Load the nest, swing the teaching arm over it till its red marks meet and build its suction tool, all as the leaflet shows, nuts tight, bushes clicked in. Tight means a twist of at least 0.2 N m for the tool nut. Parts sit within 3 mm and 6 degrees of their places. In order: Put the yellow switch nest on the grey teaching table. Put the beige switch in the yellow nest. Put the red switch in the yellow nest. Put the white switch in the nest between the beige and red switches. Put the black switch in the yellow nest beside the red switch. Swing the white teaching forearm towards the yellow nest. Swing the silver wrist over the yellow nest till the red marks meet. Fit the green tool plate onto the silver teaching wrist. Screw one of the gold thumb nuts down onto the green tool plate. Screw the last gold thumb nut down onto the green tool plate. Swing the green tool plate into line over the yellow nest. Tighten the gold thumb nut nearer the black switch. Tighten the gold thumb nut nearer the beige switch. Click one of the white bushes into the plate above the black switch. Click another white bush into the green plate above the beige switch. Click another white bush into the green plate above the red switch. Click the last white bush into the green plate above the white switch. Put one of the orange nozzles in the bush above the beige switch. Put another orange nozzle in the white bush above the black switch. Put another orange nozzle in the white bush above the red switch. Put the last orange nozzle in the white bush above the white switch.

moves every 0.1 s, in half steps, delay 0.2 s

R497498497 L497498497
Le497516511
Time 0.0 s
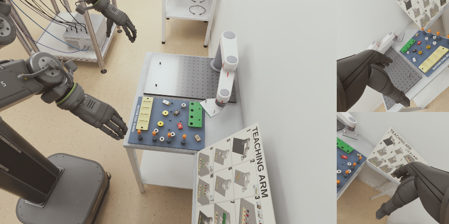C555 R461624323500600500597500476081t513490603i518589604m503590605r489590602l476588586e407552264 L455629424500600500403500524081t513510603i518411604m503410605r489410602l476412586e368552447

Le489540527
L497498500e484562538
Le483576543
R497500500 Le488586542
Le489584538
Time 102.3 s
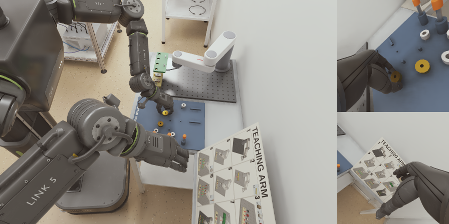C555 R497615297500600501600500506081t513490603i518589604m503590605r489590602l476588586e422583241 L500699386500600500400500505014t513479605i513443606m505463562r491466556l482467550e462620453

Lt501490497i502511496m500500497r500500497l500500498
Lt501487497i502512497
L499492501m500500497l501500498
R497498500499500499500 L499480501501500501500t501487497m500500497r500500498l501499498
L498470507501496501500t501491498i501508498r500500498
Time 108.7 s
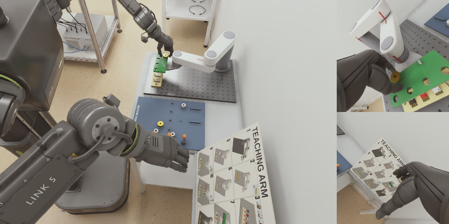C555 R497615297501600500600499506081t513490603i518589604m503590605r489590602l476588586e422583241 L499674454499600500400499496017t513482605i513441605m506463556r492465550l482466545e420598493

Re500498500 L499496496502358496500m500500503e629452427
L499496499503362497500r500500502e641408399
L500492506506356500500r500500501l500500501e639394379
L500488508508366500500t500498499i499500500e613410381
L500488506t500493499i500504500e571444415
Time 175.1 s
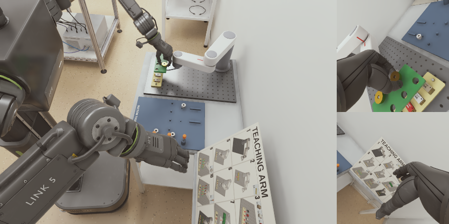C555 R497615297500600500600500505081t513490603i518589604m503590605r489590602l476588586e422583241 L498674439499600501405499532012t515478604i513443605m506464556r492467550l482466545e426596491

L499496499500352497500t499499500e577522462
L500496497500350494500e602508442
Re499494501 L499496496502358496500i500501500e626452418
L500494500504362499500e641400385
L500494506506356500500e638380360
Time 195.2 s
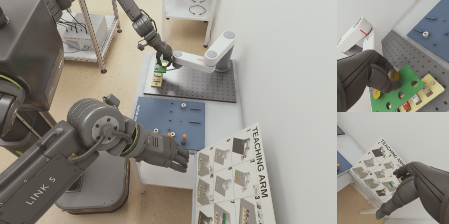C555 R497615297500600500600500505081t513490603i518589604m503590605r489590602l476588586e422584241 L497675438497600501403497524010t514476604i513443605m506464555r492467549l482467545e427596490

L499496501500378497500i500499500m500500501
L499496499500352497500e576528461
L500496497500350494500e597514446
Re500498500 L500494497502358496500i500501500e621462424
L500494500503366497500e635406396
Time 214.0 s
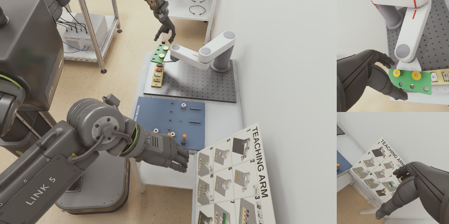C555 R497615297500600500600500506081t513490603i518589604m503590605r489590602l476588586e422584241 L496660464466593487413464467066t512500606i520421606m505421605r492466555l482467549e423591491

L491562542498572449500
L489554535494560448500
L492546527495540460500
L497538517498524474500
L498524507
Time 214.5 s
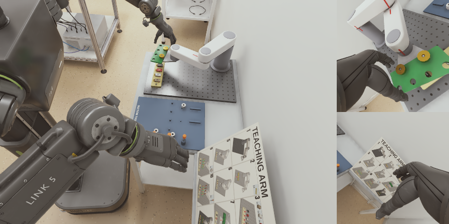C555 R497615297500600500600500506081t513490603i518589604m503590605r489590602l476588586e422584241 L496673473490599501402490519072t512503605i520418606m505419605r492466556l482467550e411599495

hold
L497504500
hold
hold
hold
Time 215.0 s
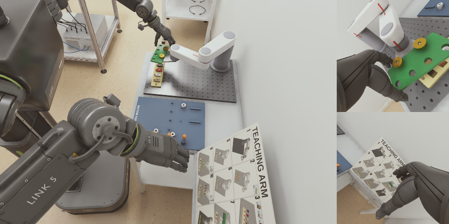C555 R497615297500600500600500505081t513490603i518589604m503590605r489590602l476588586e422584241 L496678475501600500404500529072t512503605i520418606m505419605r492466556l482467550e409600495

hold
R499500499
R499500496 L500498497
L499498496
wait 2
L499498499
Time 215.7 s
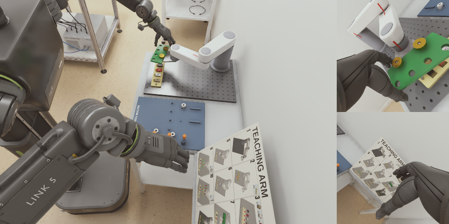C555 R497615297500600500600500506081t513490603i518589604m503590605r489590602l476588586e422584241 L496678475501600500404500529072t512503605i520418606m505419605r492466556l482467550e409600495

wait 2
L499498501
Lt500498500i500502500m500503500
Lt500493500i500507500m500508500
Lt500489500i500511500m500512500
Lt500490500i500511500m500512500
Lt500494500i500510500m500505500
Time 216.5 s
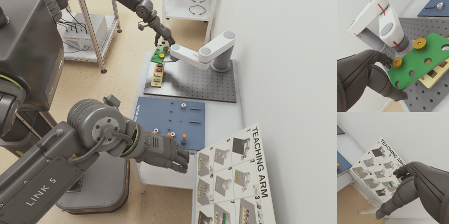C555 R497615297500600500600500506081t513490603i518589604m503590605r489590602l476588586e422584241 L497678475501600500404501529063t513499605i520423606m505424605r492466556l482467550e409600495

Lt500495500i500501500
Lt501479498i499507499m500510498r500500498l500500498
Lt502464493i499515498m499517496l501500498
Lt503460491i499518498m499519495r500500497
L497498489500496500500t503460489i499520497m499522494l501500498
L498498477500492500500r500500498
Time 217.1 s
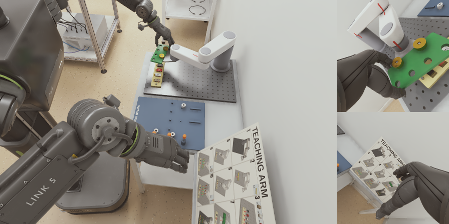C555 R497615297500600500600500506081t513490603i518589604m503590605r489590602l476588586e422584241 L496678475501600500404501529052t512494605i520429605m505429605r492466554l482467549e409600495

L498498460499484501500t504460489r500500498l500500498
L498498446500478500500r500500498l500500498
L500498439500476500500
L501498441500476500500m500521494r500500498l500499498
R499500499 L501498452499482499500
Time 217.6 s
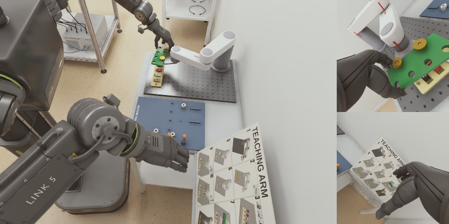C555 R497615297500600500600500506081t513490603i518589604m503590605r489590602l476588586e422584241 L496678471500600500403500522052t511494605i520430605m505430605r492466551l482467546e410600495

L502498465499486499500
L501498477t506459489r500499498l500499498
hold
hold
hold
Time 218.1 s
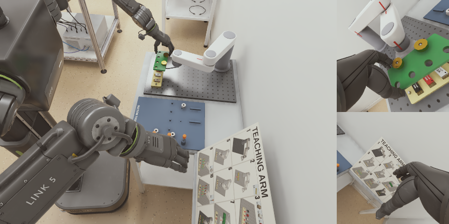C555 R497615297500600500600500505081t513490603i518589604m503590605r489590602l476588586e422584241 L496678462500600500401500510052t511495605i520431605m506430605r492466548l482466544e412601495

Lt507459489i498518497r500499499
hold
L500498494
L502498490500498500500
L500498489500496500500
L502498490
hold
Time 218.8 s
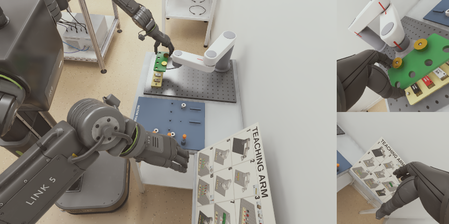C555 R497615297500600500600500505081t513490603i518589604m503590605r489590602l476588586e422584241 L496678462500600500400500510052t512495605i520431605m506430605r492465547l482465543e413601494

hold
hold
L497498497501504499500
L494498497501510499500
L493498496500512500500
L490498496500512500500
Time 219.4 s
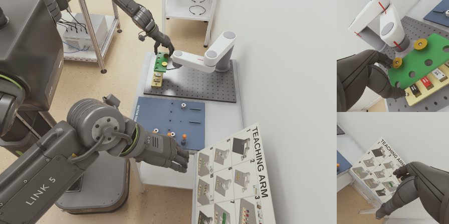C555 R497615297500600500600500506081t513490603i518589604m503590605r489590602l476588586e422584241 L496678461500600500400500509052t512495604i520431605m506430605r492465547l482465543e413601494

hold
hold
L494498497
hold
Lt501460489i499520497r499499500
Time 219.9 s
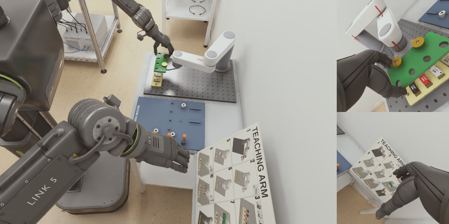C555 R497615297500600500600500505081t513490603i518589604m503590605r489590602l476588586e422584241 L496678461500600500401500516052t515494605i519429605m505430605r492465547l482465543e412601495

hold
L497498500
hold
Lt500460489
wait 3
Lt499460489i500520497
hold
Lt498471495i500514499m500515497
Lt499491500i499504500m500504500
Lt500501500i499499500m500499500
Lt500501500i499499500m500499500
Lt500502500i500499500m500499500
Lt500502500i500498500m500499500
Lt500506499i500494500m500495500r500500501l500500501
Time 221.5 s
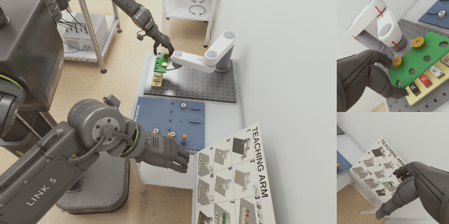C555 R497615297500600500600500506081t513490603i518589604m503590605r489590602l476588586e422584241 L495678461500600500401500516056t515496605i519427605m505428606r491464547l482465543e412601495

Lt499509499i500488499m500488499r500501503l500501503
Lt498507500i501491500m500490500
Lt498503500i501497500m500496500r500501505l501501504
Lt498499500i501502500l500500503
Lt499498500i500503500r500500503
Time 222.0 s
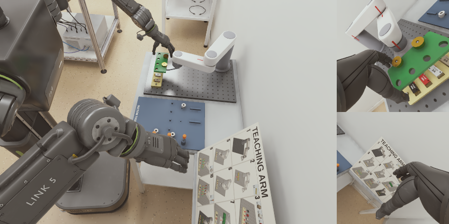C555 R497615297500600500600500506081t513490603i518589604m503590605r489590602l476588586e422584241 L495678461500600500401500516076t514505604i519415605m505417605r491465550l481466545e412601495

Lr500500502l500500501
Lr500500502l501500501
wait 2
L499482499r500501501l500501501
L497466497
R496500501 L497464497499492499500
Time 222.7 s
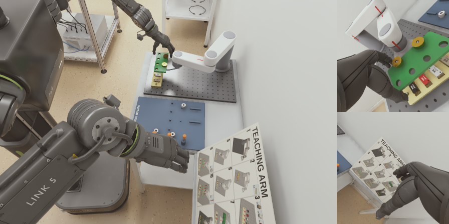C555 R497615297500600500600500505081t513490603i518589604m503590605r489590602l476588586e422584241 L495678461500600500401500516072t513503604i520418605m505418606r491465555l482466549e412601495

L499474496497480500500t500495500i500504500m500502499
L500482494499464501500t500490500i500509500m500508499
R499498501 L502484493500452500500t500486500i500513500m500512500
L503482492500438500500t500487500i500512500m500512500
L503480489501428499500t500494500i500505500m500511500
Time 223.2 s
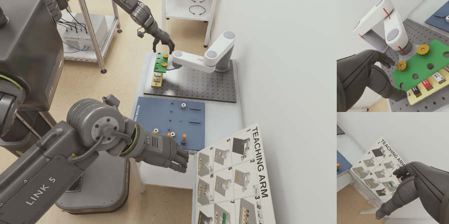C555 R497615297500600500600500505081t513490603i518589604m503590605r489590602l476588586e422584241 L495673460500600499400500504060t513497604i520425605m505423605r491466555l482467550e411600495

L505478487501420499500t500496500i500505500m500505500
L506478489501418499500t500501500i500501500m500501500e566494482
L506480489501416499500t500491499i500505499m500503499r500500499
L505484487500416500500t500499500i500502500m500502500r501500500
Re499500499 L505494485500416500500t500492500i500504500m500504500r501500500e593470461
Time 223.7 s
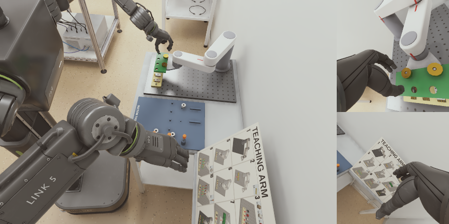C555 R497615297500600500600500505081t513490603i518589604m503590605r489590602l476588586e422584241 L496669458500600499409500459040t513487604i520434605m505434605r491466555l482467550e418600493

L505504485500416500500t501481496i499511499m500510498r500499498l501499498e609438443
L505508487501416501500t500501500i500499500m500500501r499500500l501500500e618410426
L506508494504416502500m500497501l500500501e614408414
L503506497504416502500t499512502e600426413
L503508497504418502500r500500501e585448416
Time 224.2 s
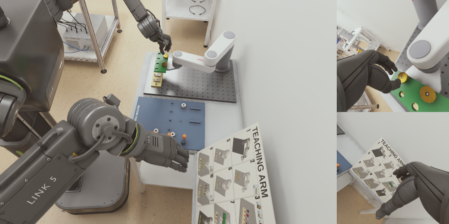C555 R497615297500600500600500505081t513490603i518589604m503590605r489590602l476588586e422584241 L498669455501600498446498416018t513473603i519443605m505442604r492466554l482467549e436593485

L503512494503428500500e570468425
L503514494501440501500e554480438
L502520496500458500500e541496453
L500522497500474500500e528502468
L499518499e518500478
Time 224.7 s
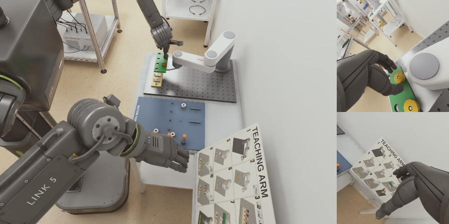C555 R497615297500600500600500505081t513490603i518589604m503590605r489590602l476588586e422584241 L499672454500600500499500400036t512485605i520436605m505436605r491466556l482467550e452582470

Le510502488
hold
hold
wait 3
R497498503 L497498503
hold
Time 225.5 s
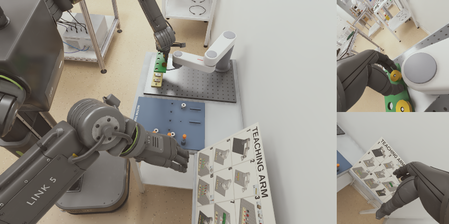C555 R497615297500600500600500505081t513490603i518589604m503590605r489590602l476588586e422584241 L499675453500600500507500400036t512485605i520436605m505436605r491466556l482467550e456582466

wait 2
L499500501
hold
Lt500497500i500502500m500502500
L500500500t500494499m500502499
L501500501t501486497i500505499m500506498r500500498l501500498
Lt500496500i500503500m500505500r501500500l501500500
Lt500494501i500508501m500509501r501500500
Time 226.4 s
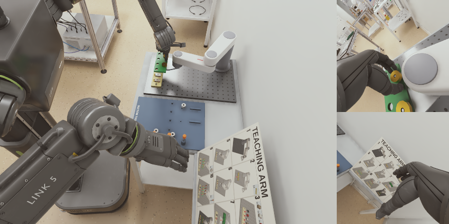C555 R497615297500600500600500505081t513490603i518589604m503590605r489590602l476588586e422584241 L499675454500600500507500400032t513483604i520438605m505438605r491466556l482467550e456582466

Lt500500501i500502501m500500501r500500501
Lt501490497i499503499m500502498r499500498l500500499
Lt502480492i499506497m500506496l500500498
L499500501500502500500t502486495i499504498m500504497
L497498503500516500500t502486495i500505498m500505498r500500498l501500498
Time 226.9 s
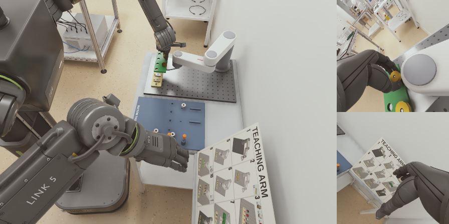C555 R497615297500600500600500505081t513490603i518589604m503590605r489590602l476588586e422584241 L499675454500600500507500400021t512477604i520443605m505443605r492466555l482467550e456583466

L498498504500532500500t502484495i499506499m500506498r500500498l501500498
L497498503500544500500t502482493i499508498m500508497r500500498
L497498503500548500500t502479492i499509498m499508497r500500498l500500498
L497498503500550500500t502477491i499510497m499509497r500500498l500500498
L499498501500550500500t501475490i499514496m500512496r500500498
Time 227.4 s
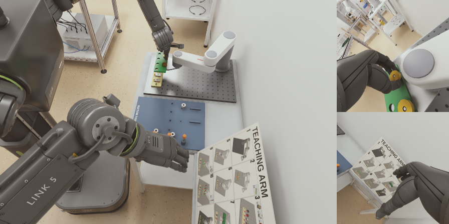C555 R497615297500600500600500505081t513490603i518589604m503590605r489590602l476588586e422584241 L499675453500600500494500400019t513475603i519443605m505444604r492467552l483467547e455582467

L499498501501538499500r500499498l500499498
Lr500499498
Lt499478491i498511497m500510497
Lt499475490m500510496r500499499l500499499
R497500500 Lt499474489i498512496m500511496r500499499
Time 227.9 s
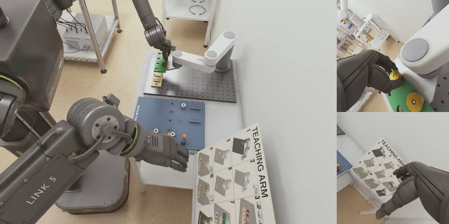C555 R497615297500600500600500506081t513490603i518589604m503590605r489590602l476588586e422584241 L499675454500600500466500406017t515474604i520445605m505445604r492466549l482466544e451581471

hold
Lr500499499
hold
L499498501500508500500e493506510
L499498501500524500500e483506519
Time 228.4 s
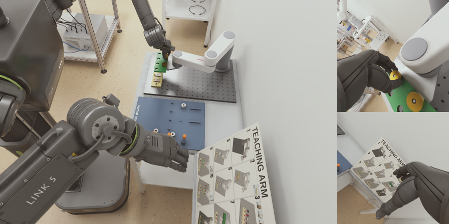C555 R497615297500600500600500505081t513490603i518589604m503590605r489590602l476588586e422584241 L499675454500600500464501407017t514474604i520444605m505445605r492465547l482465543e451581471

L499498501500530500500
hold
L499498501500512500500
Lt498475489
hold
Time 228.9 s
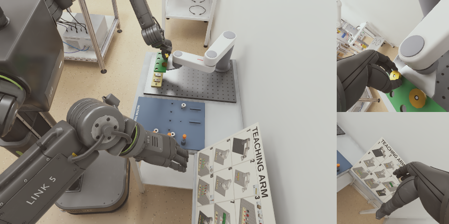C555 R497615297500600500600500505081t513490603i518589604m503590605r489590602l476588586e422584241 L499675454500600500453501412017t514474604i520444605m505445605r492464547l482465543e449581473

hold
L499498501500518500500e480520525
L499498501500530500500e465530539
L499498501499530499500
hold
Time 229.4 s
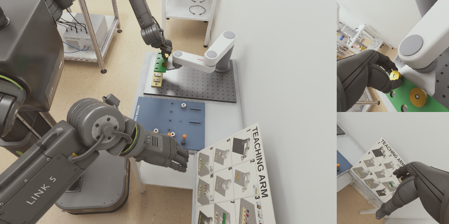C555 R497615297500600500600500506081t513490603i518589604m503590605r489590602l476588586e422584241 L499675454500600501450501413017t514474604i520444605m505445605r492464547l482465543e448582475

hold
hold
hold
Lt497475489
hold
